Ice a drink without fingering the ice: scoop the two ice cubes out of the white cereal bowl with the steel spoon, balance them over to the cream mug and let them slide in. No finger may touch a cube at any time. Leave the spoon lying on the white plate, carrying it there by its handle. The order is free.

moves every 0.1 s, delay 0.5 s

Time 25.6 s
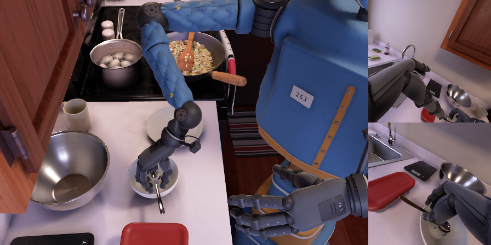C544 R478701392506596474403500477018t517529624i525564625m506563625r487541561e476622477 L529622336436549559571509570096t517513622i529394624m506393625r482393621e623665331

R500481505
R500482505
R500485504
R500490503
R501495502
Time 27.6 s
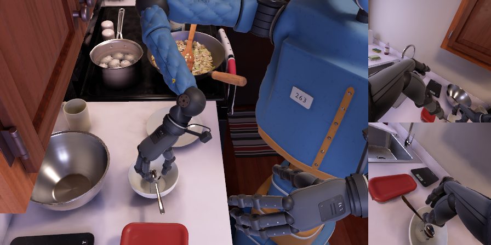C544 R479688392498600495411496454024t517526624i525567625m506567625r487540566e477610475 L529622336436549559571509570096t517513622i529394624m506393625r482393621e623666331

R507496495511487506500e507489481
R506497495511486506500e507492482
R506498496511486506500e507494483
R506497496511486507500e505497486
R506498496511486506500e503504488
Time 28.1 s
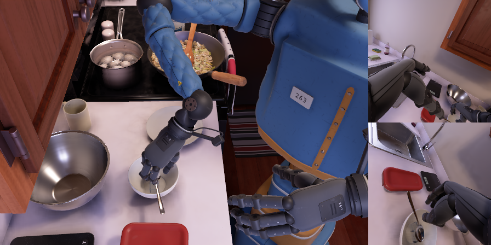C544 R482685390485598513427498432024t517526624i525567625m506567625r487540566e479605467 L529622336436549559571509570096t517513622i529394624m506393625r482393621e623666331

R506499496511486506500e503504488
R507499496511486506500
R507499496511487506500
R507499496511487507500
R506499496511486507500
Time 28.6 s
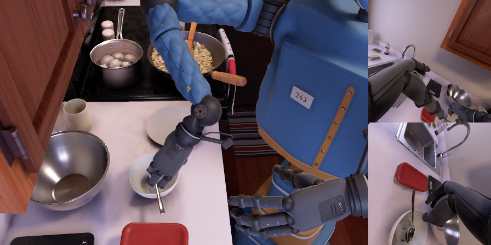C544 R484684387467590527447507415024t517526624i525567625m506567625r487540566e482600458 L529622336436549559571509570096t517513622i529394624m506393625r482393621e623665331

R506499497511486506500
R506500497511487506500
R506502497511486506500e504508488
R506503497511486506500e503508490
R506504498511487506500e506505487
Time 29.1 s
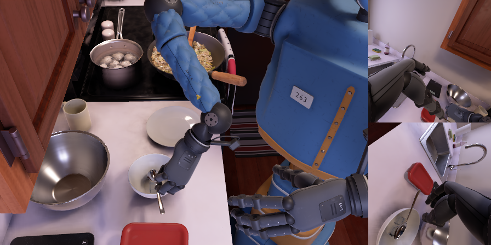C544 R487684385449579535469521407024t517526624i525567625m506567625r487540566e486600450 L529622336436549559571509570096t517513622i529394624m506393625r482393621e623665331

R506504497511487506500e508501486
R506504497511486506500e509500486
R506504498511486506500e504509490
R506504498511486506500e502511492
R505504498512487506500e505506490
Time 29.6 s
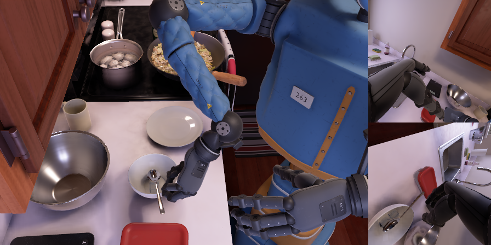C544 R489685383431564534490539408024t517526624i525567625m506567625r487540566e489601444 L529622336436549559571509570096t517513622i529394624m506393625r482393621e623665331

R505504498512487507500e504508491
R505506499511486506500e501513494
R504508500511486506500e499516496
R502509501511487507500e499517496
R502510502511487507500e498519496
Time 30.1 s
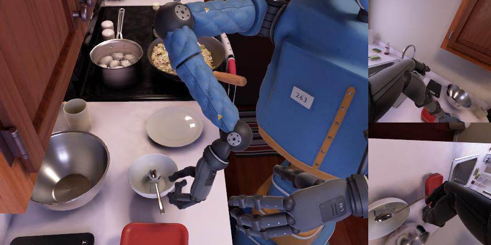C544 R491687380417549526508558419024t517526624i525567625m506567625r487540566e492603438 L529622336436549559571509570096t517513622i529394624m506393625r482393621e623665331

R502511502512487506500e498519498 Le500498502
R501511502512487506500e499519498
R501513502511486506500e499519499
R501512502511486507500e499519500
R501511503511487507500e500517499
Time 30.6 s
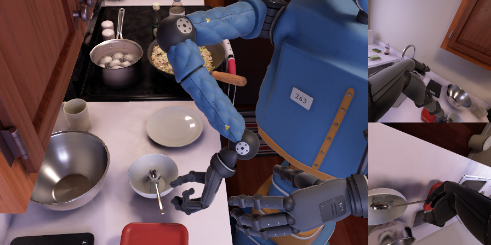C544 R493691379406533512518575437024t517526624i525567625m506567625r487540566e493610434 L529622336436549559571509570096t517513622i529394624m506393625r482393621e622666330

R501511503511487506500e499517501
R501510503510488505500e498516503
R500508502509490505500e500509500
R500506502506493504500e502506498
R501502501504496502500e501502499
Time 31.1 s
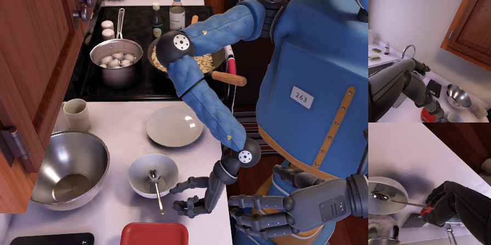C544 R493697379402520494521589461024t517526624i525567625m506567625r487540566e492619433 L529622336436549559571509570096t517513622i529394624m506393625r482393621e623665331

R501501502502498501500
R500500501
R500499501
hold
hold
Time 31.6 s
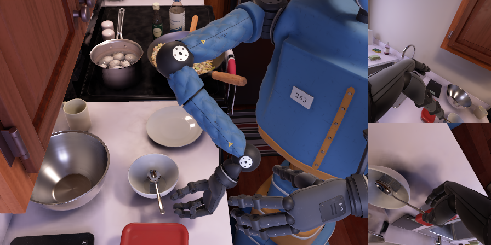C544 R493702379404514477518597481024t517526624i525567625m506567625r487540566e492626433 L529622336436549559571509570096t517513622i529394624m506393625r482393621e623666331

hold
hold
R500499502
hold
hold
hold
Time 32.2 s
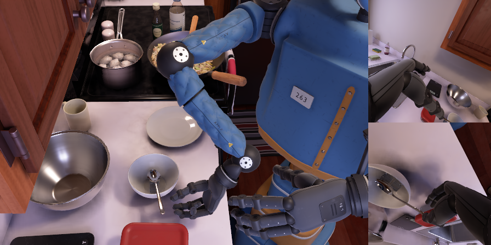C544 R493703379404513475518597483024t517526624i525567625m506567625r487540566e492626433 L529622336436549559571509570096t517513622i529394624m506393625r482393621e623666331

R499499501
R497499501
R493500500
R490500500
R489501500
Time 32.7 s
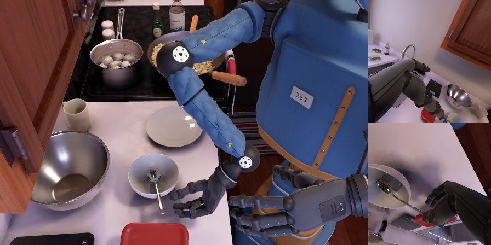C544 R493703379404513475518597483024t517526624i525567625m506567625r487540566e492626433 L529622336436549559571509570096t517513622i529394624m506393625r482393621e623665331

R489501500
R490501500
R490501500500499499500e494504509
R492500500e495506508
R495499501e496507507
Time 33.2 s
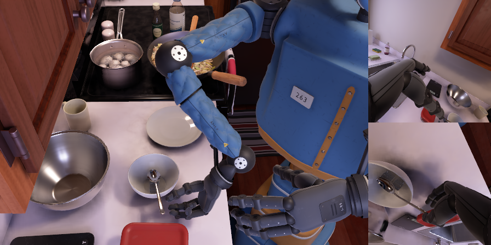C544 R489704379404513475518597483024t517526624i525567625m506567625r487540566e491626435 L529622336436549559571509570096t517513622i529394624m506393625r482393621e623665331

hold
R500499501
hold
hold
Rt500504500i500495499m500497500
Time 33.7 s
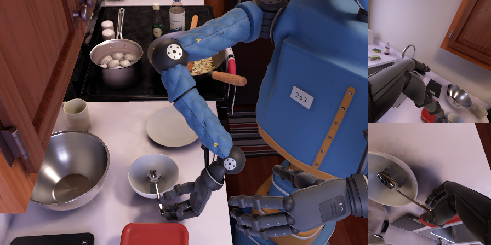C544 R484705378404514475519597484024t517526624i525567625m506567625r487540566e489627438 L529622336436549559571509570096t517513622i529394624m506393625r482393621e623666331

Rt500506500i499493499m500495500
Rt500506500m500495500
Rt500505500i500496500m500495500
Rt500505500i500496500m500495500
Rt500505500i500496500m500495500
Rt500505500i500495500m500495500
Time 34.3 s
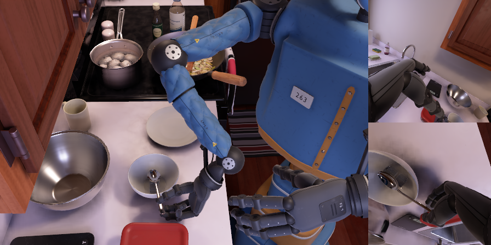C544 R484705378404514475519597483023t517527624i525566625m506566625r487540566e488628439 L529622336436549559571509570096t517513622i529394624m506393625r482393621e623665331

Rt500505500i500496500m500495500
Rt500505500i500495500m500495500
Rt501509497i500497499m500496498
Rt502518492i499492496m500493495r500500497
Rt503526487i499489494m500489493
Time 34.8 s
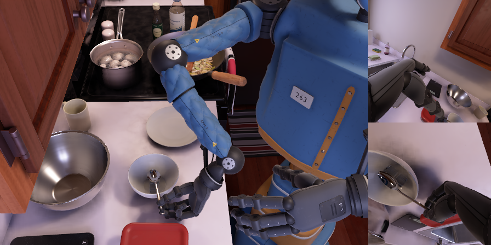C544 R484705378404514475519597483005t517536624i524557624m506558625r487540566e488628439 L529622336436549559571509570096t517513622i529394624m506393625r482393621e623666331

Rt503524489r500500497
Rt504524489i499488495m500488494r500500497
R501497501499500500500r500500497
R501494501r500500497
R501489501498500500500
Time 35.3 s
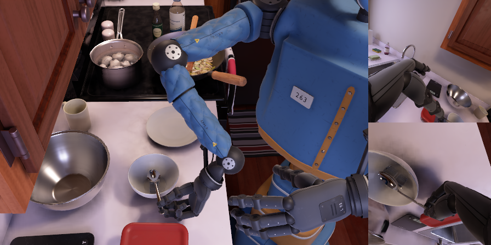C544 R484705378404514475519597483000t517540624i524554624m506554624r487540566e488628439 L529622336436549559571509570096t517513622i529394624m506393625r482393621e623666331

R502485502497499500500r500501497
R503482504495498499500
R504481507493496498500
R505480509491494497500i499486494m500490494r500501499
R507480511488493496500
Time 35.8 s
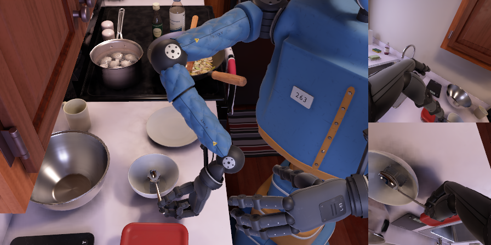C544 R484704378404514474519597483000t516541623i524554624m506554624r487540560e488628439 L529622336436549559571509570096t517513622i529394624m506393625r482393621e623666331

R509480513486492495500
R509480514486491494500m500491495r500501499
R509481514486491494500
R509481513485491494500
R507482514485491494500
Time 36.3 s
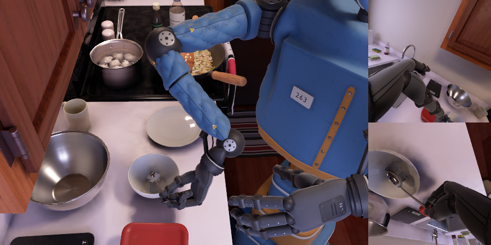C544 R486695380407514467523594474000t517541623i524554625m506553624r487541557e484623447 L529622336436549559571509570096t517513622i529394624m506393625r482393621e623666331

R505484515486492493500e495500545
R502488516487492492500e498504550
R500489516487491491500e503511556
R498491517486491491500e507515561
R497491517486491491500e512514558
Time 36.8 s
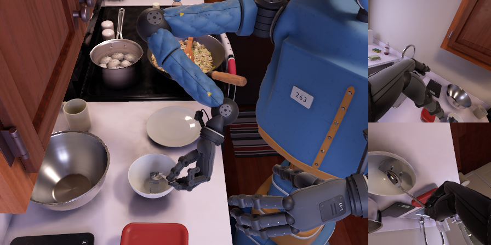C544 R491683387416512447541578453000t517541623i524554625m506553623r486543556e476621473 L529622336436549559571509570096t517513622i529394624m506393625r482393621e623666331

R497492517487491491500
R496492517488492491500
R497493515489493492500
R498494513490493493500
R499496509493495495500
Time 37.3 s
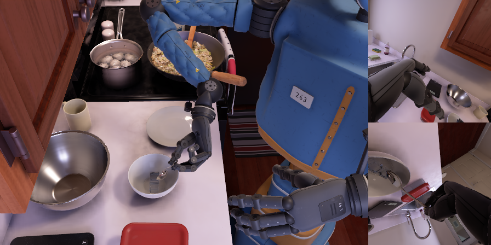C544 R491678395427509432560556443000t517541623i524554624m506553623r486543556e479626504 L529622336436549559571509570096t517513622i529394624m506393625r482393621e623666331

R500497506496497497500
hold
hold
R501498500m500491496
hold
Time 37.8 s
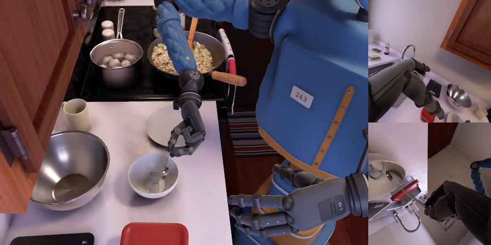C544 R490674403439505421575534444000t517541623i524554624m506553623r486543556e487630523 L529622336436549559571509570096t517513622i529394624m506393625r482393621e623665331

hold
hold
hold
R502499499
R503499499
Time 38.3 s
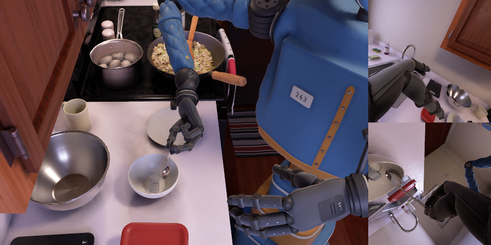C544 R489674404440504420577531444000t517541623i524554624m506553624r486543556e488630524 L529622336436549559571509570096t517513622i529394624m506393625r482393621e623665331

hold
R502498500
hold
hold
R501501501501500501500
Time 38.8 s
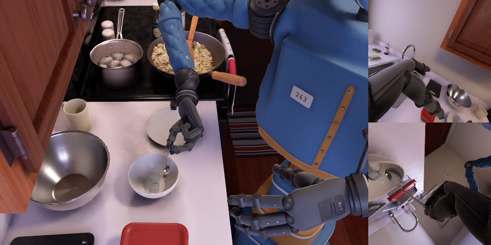C544 R490674403440504420577531444000t517541623i524554624m506553624r486543556e487630523 L529622336436549559571509570096t517513622i529394624m506393625r482393621e623665331

R500503501502500502500
R500506501502500503500
R500509501503501503500
R500511500
R500509499501500501500
R501508499501501501500t503523490i499485493
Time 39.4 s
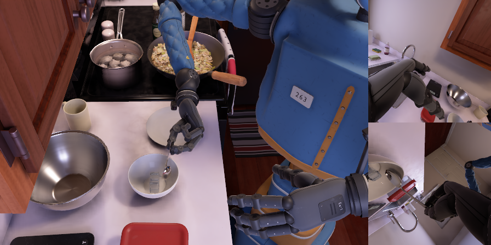C544 R490674403440504420577532444000t517541623i524554624m506553624r486543556e487630523 L529622336436549559571509570096t517513622i529394624m506393625r482393621e623665331

R500507499501502502500
R497505498502504502500
R495503497503506502500
R496501494504507503500
R498502493505507504500
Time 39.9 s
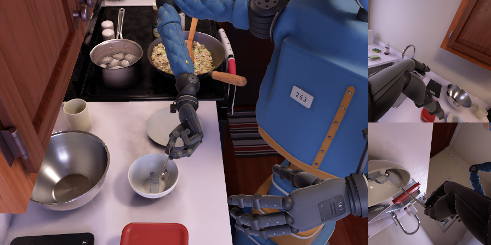C544 R489680403440505420575536445000t517541623i524554624m506553624r486543556e486631521 L529622336436549559571509570096t517513622i529394624m506393625r482393621e623665331

R500502492507506506500
R502503491508506506500
R503504490509507506500
R502504490509507506500e490497465
R501505492508507506500e492497464
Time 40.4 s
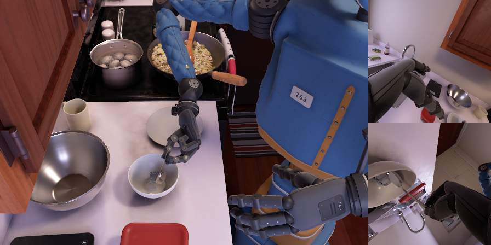C544 R486683401433506426569542441000t517540623i524554624m506553624r486543556e484632516 L529622336436549559571509570096t517513622i529394624m506393625r482393621e623665331

R499506493508508506500i499484493m500493496e493499467
R498506493508509504500
R496506494506509503500
R496506497504507502500
R497505500503505501500
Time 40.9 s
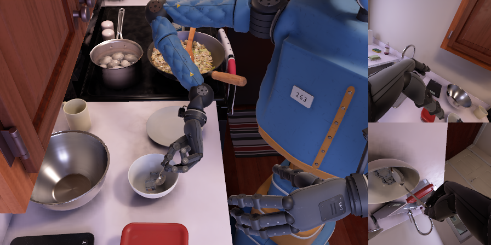C544 R486685396423508437555559441000t517540623i524555624m506552624r486543556e477631498 L529622336436549559571509570096t517513622i529394624m506393625r482393621e623665331

hold
Rm500495497
hold
hold
R500502503
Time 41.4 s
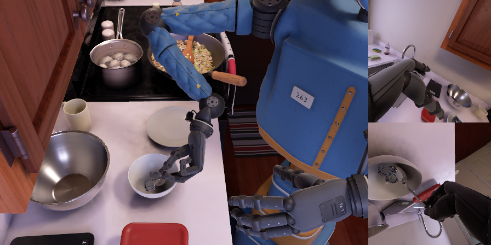C544 R485687392415508448542569441000t517540623i524555624m506551623r486543556e476632484 L529622336436549559571509570096t517513622i529394624m506393625r482393621e623665331

R500500503
R500497502
R500495501500500500500
R501494499
R502493499
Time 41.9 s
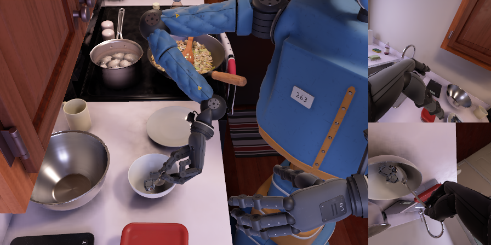C544 R485687391414508450541569441000t517540623i524555624m506551623r486543556e476632484 L529622336436549559571509570096t517513622i529394624m506393625r482393621e623666331

hold
hold
hold
R501499500500500501500
hold
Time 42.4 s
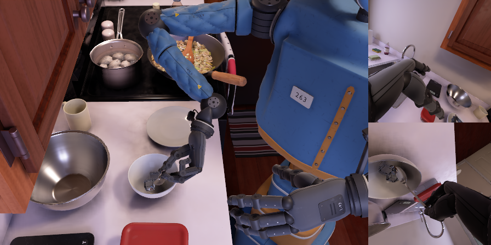C544 R485685391414508450541569441000t517540623i524555625m506552623r486543556e476631484 L529622336436549559571509570096t517513622i529394624m506393625r482393621e623666331

R501499501500499501500
R501498503499499501500
R501498505499498501500
R501498507498497502500
R500498508498497503500
R500499508498498503500
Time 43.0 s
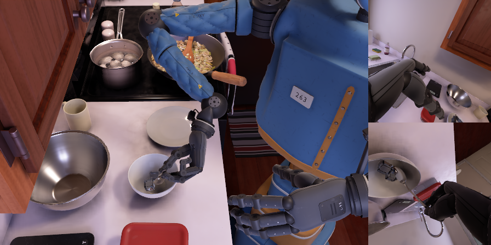C544 R485685391414508450541569441000t517540623i524555625m506552623r486543556e476631483 L529622336436549559571509570096t517513622i529394624m506393625r482393621e623665331

R499500504500500503500i499482492m500495498
R498502501503502504500
R497502498504504504500
R497503496505506503500
R497503496506507503500t501524489m500497498
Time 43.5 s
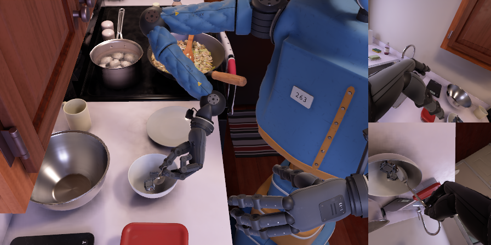C544 R485684393416504446542569440000t517540623i524555625m506551623r486543556e476631488 L529622336436549559571509570096t517513622i529394624m506393625r482393621e623665331

R496503496506507503500e499496477
R495504497505506502500e500496480
R494504498505506501500e501500485
R495503500504506501500e501502488
R497503501503504501500m500498499
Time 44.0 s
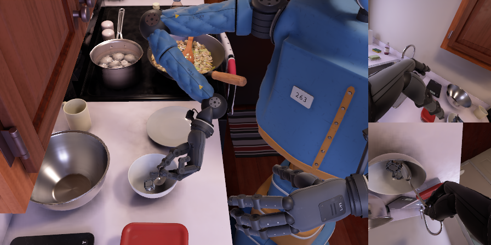C544 R484686393413501451535573441000t518540623i524556625m506550623r486543556e476632484 L529622336436549559571509570096t517513622i529394624m506393625r482393621e623665331

hold
hold
hold
R502497501501499500500
R503497500502497500500
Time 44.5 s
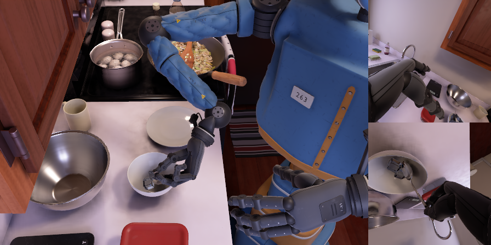C544 R481687391408502461526579444000t518540623i524556625m506551623r486543556e477632475 L529622336436549559571509570096t517513622i529394624m506393625r482393621e623665331

R506496500502493499500
R509496502502490499500
R510496504503488499500
R511497505504485499500
R511498506503484499500
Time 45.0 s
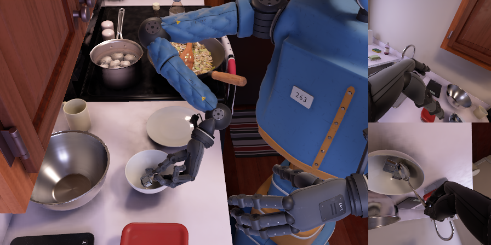C544 R481688391408503462525580445000t517540623i524555625m506552624r486543556e477632474 L529622336436549559571509570096t517513622i529394624m506393625r482393621e623665331

R511498506503484499500
R512498506503484499500t502523490m500493497
R512498507503484499500
R512499507503484499500e502497526
R511499507502484499500e503497524
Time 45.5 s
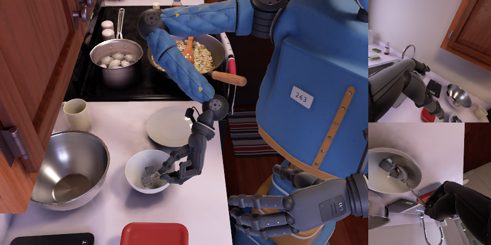C544 R485686391417507445537581455000t517541623i524555625m506552624r486543556e476628481 L529622336436549559571509570096t517513622i529394624m506393625r482393621e623665331

R510499509502484500500e504496523
R509500510502485501500e505499522
R509501511502485501500e505498521
R508502513502485502500e505496521
R507501513501485502500t504523490e506496517
